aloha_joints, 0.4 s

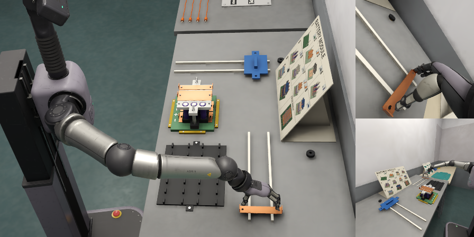R joints 100 53 59 62 -85 -35 18, 642 -376 47, 3 -1 -100, 99 -11 3, 81, tips 13 -10 103, 17 88 104, 4 89 105, -11 89 102. Torso joints 759. Base. Camera 436 -1301 1263, -1 74 -67, 99 -7 -9
[1.749, 0.930, 1.021, 1.082, -1.486, -0.616, 0.311, 1.00, 0.013, -0.010, 0.103, 0.017, 0.088, 0.104, 0.004, 0.089, 0.105, -0.011, 0.089, 0.102, 0.759, 0.000, 0.000, 0.000]

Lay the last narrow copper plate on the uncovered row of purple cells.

[1.714, 0.908, 1.015, 1.056, -1.473, -0.592, 0.309, 1.00, 0.012, -0.010, 0.103, 0.017, 0.088, 0.104, 0.004, 0.089, 0.105, -0.011, 0.089, 0.102, 0.759, 0.000, 0.000, 0.000]
